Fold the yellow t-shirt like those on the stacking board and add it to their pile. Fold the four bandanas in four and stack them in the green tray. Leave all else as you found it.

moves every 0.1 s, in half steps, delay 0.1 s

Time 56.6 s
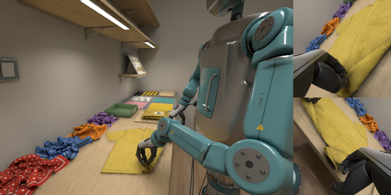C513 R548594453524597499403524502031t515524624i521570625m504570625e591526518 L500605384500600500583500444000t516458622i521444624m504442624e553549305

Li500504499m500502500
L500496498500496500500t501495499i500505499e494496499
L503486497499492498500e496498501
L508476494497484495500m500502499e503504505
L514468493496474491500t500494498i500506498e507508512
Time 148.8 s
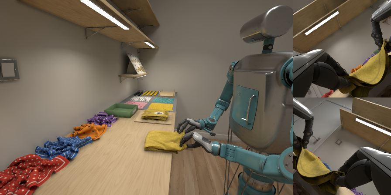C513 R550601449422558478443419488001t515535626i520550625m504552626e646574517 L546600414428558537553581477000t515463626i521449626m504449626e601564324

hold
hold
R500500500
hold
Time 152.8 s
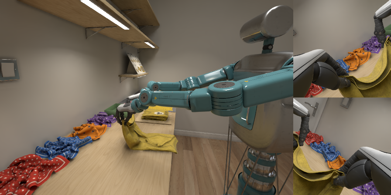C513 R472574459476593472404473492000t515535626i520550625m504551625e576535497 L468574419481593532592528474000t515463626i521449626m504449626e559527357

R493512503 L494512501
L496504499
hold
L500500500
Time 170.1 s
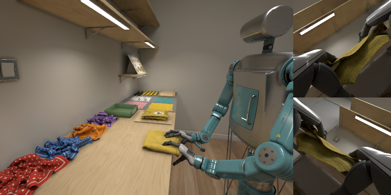C513 R537621450414549484451413491096t515487623i521607624m504608625e634579501 L531620421425550543543587475096t515512623i521394624m504393625e599572343

Rm499496501
hold
Ri499496501
Ri499494502 Li501501500m500501500
Ri499492503
Ri500490503
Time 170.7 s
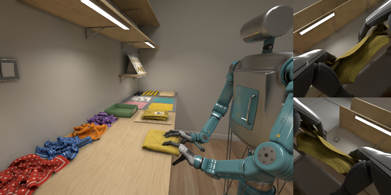C513 R537620450414549484452413491096t515487623i521605624m504606625e634579501 L531620421425550543543587475096t515512623i521394624m504393625e599572343

Ri500490502
Ri500489502m500498500
hold
Ri499488503 Li499501500
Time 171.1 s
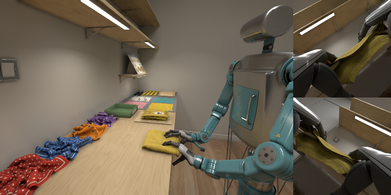C513 R537620450414549484452413491096t515487623i521602625m504605626e634579501 L531620421425550543543587475096t515512623i522394624m504393625e599572343

Ri499488503m500499500
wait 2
Rm501500500 Li500501500
Li500503501
Li500505501
Li500506502
Rm500500501 Li500507502
Li500509503
Li500509502
Rm499500500 Li500510502
hold
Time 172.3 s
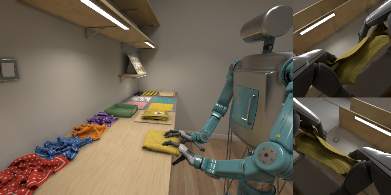C513 R537620450414549484452413492096t515488623i521602625m505606626e634579501 L531619421425550543543587476096t515512623i521399625m504394625e599572343

Li499510502
Rm500500499 Li499510502
hold
hold
hold
hold
hold
hold
hold
Li500510502
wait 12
Li499509502
hold
hold
hold
hold
hold
hold
hold
hold
hold
hold
R501502502 L499500498
R502494500 L500492498i500510502
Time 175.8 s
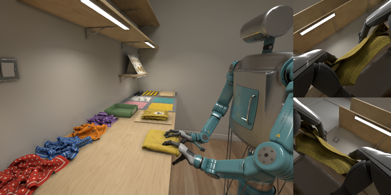C513 R537620450414549484452413492096t515488623i521602625m504606625e634579501 L531619421425549543543587476096t515512623i521400626m504394625e599572343

R502488500 L502486499
R504486501t500503501i499488502m500497500 L504484499t500498501i500504501m500502500
R508486502 L505486497t500496501i500498500
R510488500t500505502i500498501m500497501 L507488497t500498500i500493498m500502500
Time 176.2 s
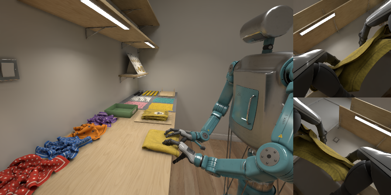C513 R537618450415550484451413491096t515488623i520594627m504606625e635579503 L531617421425550543544587475096t515512623i521407627m504394625e599572340

R508490500t500505501i501506499 L506488499t500497501i500495499
R504490499t500509502i501504499m500498501 L504488499t500490503i500503500m500504501
R502488500t500515503i500497500m500496501 L503490497t500482504i500508501m500507501
R504488501t500520503i500493500m500493500 L504490499t500499500i500495499m500502500
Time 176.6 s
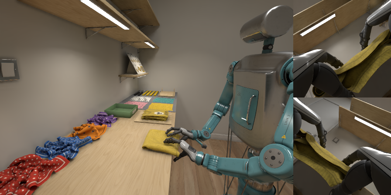C513 R539615450415550484451413491089t515494625i521593628m504603626e638579504 L532614421425550543544586475092t515507625i521403627m504397625e600571338

R504488499t500516502i500496500 L504490499t500502498i500497498m500503499
R504488499t500510500i500499499 L504490499t500503498m500503499
R504488499i500502498 L505490497t500501499i500506499m500504500
R504490499t500503499m500499500 L504490499t500497499i500502499m500505500
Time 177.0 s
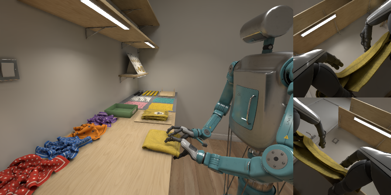C513 R539613450415550484451413491061t515513628i520582629m504596626e639579505 L533612420425550543544587475084t515502625i521404626m504402625e600571336

R504488499t500503499i500501498m500498500 L504490499t500497500i500504500m500505500
R504488499t500499499i500503499m500499500 L504488499t500496500i500505500m500505500
R504488501t500497499i500502499m500499500 L504488499t500495500m500505500
R504490499i500501499m500498500 L502490499i500505500m500505500
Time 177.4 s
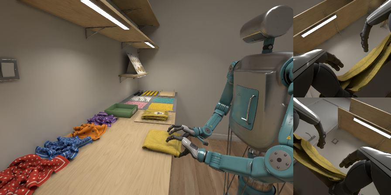C513 R540611450415550484451413491059t516516627i520584627m504595626e641579506 L534610420425550543544587475077t515499624i521408625m504407625e601570334

R504490499t500502499i500497499m500496500 L503490497t500496500i500505500m500505500
R504488499t500490499i501505499m500499500 L505490497t500496500i500505500m500505500
R504488499t500495498i501501499m500494499 L504488499t500496500i500505500m500505500
R504488499t500498499i501498500m500490500 L504490499t500494500i500505500m500505500
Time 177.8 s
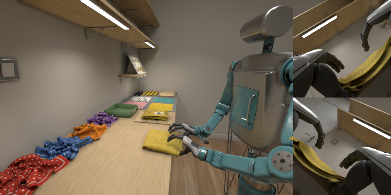C513 R541608450415550484451413491061t515513626i521585626m504592626e642579507 L535607419425550543544586475065t515494624i521415625m504414625e601569332

R504490499t500508499i500490500m500488500 L504490499t500496500i501505500m500505500
R504490499t500505500i500494500m500488500 L504490499t500494500i501505500m500505500
R504496501t500504500i500495500m500495500 L502496499i500505500m500505500
R504502501t500505500i500494500m500495500 L502502499t500494500i500505500m500505500
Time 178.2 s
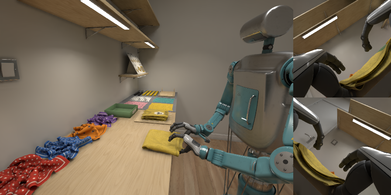C513 R542605449415550484451413491052t515513624i521580626m504580626e644578507 L536605419425550543544587475053t515488624i521421625m504420625e602569331

R504506501t500509500m500495500 L503506497i500505500m500505500
R504508501t500506500i500494500m500495500 L504506499t500494500i500505500m500505500
R504508501i500493500m500495500 L504508499t500495500i500505500m500505500
R504506501t500504500i500493500m500495500 L504508499t500494500i500505500m500505500
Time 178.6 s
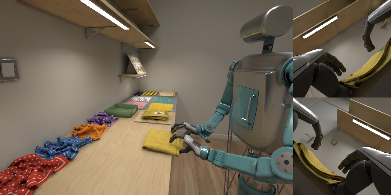C513 R543606450415550484451413491039t516520624i521574626m504574625e644578507 L536606419425550543544587475041t515483625i521427625m505426625e602569331

R504506501i500493500m500495500 L503508497i500505500m500505500
R504508501t500507500i500493500m500495500 L502506499t500493500i500505500m500505500
R504508501t499505500m500495500 L502506499t500495500i500505500m500505500
R504506501t499505500i500494500m500495500 L504506499t500495500i500505500m500505500
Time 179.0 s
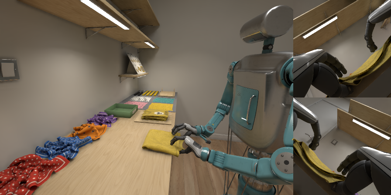C513 R544608450415550484451413491028t516524625i521565626m504568626e644578507 L537607418425550543543587475029t515476625i521433625m505432625e603569331

R504506501t500505500i500493500m500494500 L505506497t500495500i500505500m500505500
R502506500t500505500i500493500m500494500 L502506499t500495500i500506500m500505500
R502506500t500505500i500493500m500494500 L500506498t500495500i500506500m500505500
Rt500505500i500492499m500494500 L502504499t500495500i500506500m500505500
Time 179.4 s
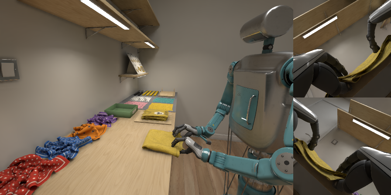C513 R545609450415550484451413491015t515530625i521558626m504561626e644578507 L538609418425550543544587475017t516470625i521439626m505438625e603570331

R502502500t500505500i500492499m500494500 Lt499495500i500506500m500505500
Rt500506500i500492498m500494499 Lt499495500i500506500m500505500
Rt500507499m500493499 Lt500494499i500507499m500506499
Rt500508499i499497499m500493499 Lt500493499i500508498m500506499
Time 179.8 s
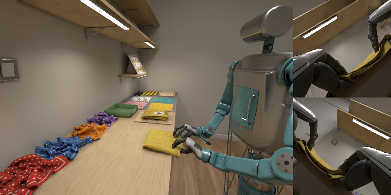C513 R545609450415550484451413491006t515533625i522553626m504556626e644578507 L538609418425550543543587475007t515466625i521445626m505443626e603570331

Rt500505499i499496499m500497499 Lt500494499m500507499
Rt500513497i498491497m500495497 Lt500497499i499503499m500507499
Rt501521493i498485494m500492495 Lt500491498i499507498m500504498
Rt502525490i498482492m501490494 Lt501483495i498512496m500506496
Rm501490495 Lt502476491i498516493m500508495
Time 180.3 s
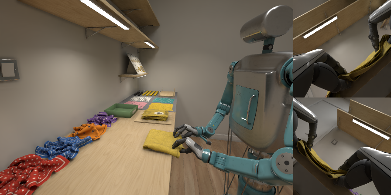C513 R545609450415550484451413491003t515536625i521552626m504555627e644578507 L538609418425550543543587475004t515466625i522447626m504445627e603570331

Lt502476491i498517493m500510495
Rt503523491
hold
hold
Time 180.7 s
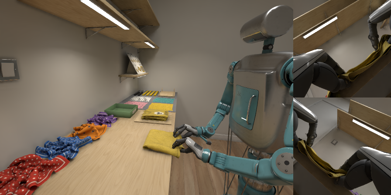C513 R545609450415549484451413491003t514536625i519553626m504555626e644578507 L538609418425550543543587475003t514464625i518447626m503445626e603570331

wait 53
R498496501500500498500 L498496500499500498500
R498488501499500494500 L498488500499500496500
R496474501498500491500 L496474499498500491500
R494462501499500487500 L496462501499500487500
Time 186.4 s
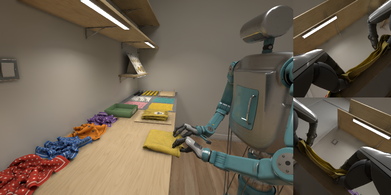C513 R545608450415551484450414491002t514536625i519553626m504555626e645578508 L538608418426551543544586475002t513464625i517447626m503446626e603569330

R491452502497502485500e534502487 L494450501497498485500
R491442504498502483500 L494444501498498483500
R491440504496500481500 L496442501497500479500e484474474
R491440502495498478500 L498444501495500476500e475472476
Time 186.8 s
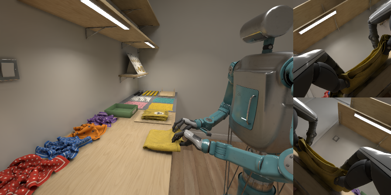C513 R543599450421560484441420493002t514536625i519553626m504554626e651579506 L537599418431560541554580474002t513464625i517447626m503447626e603566325

R492446500494498474500 L496448501496500472500
R494452499495498468500 L494452499497498470500
R494456499496498466500 L496452499495498468500
R494458499496498466500 L496456499493498468500
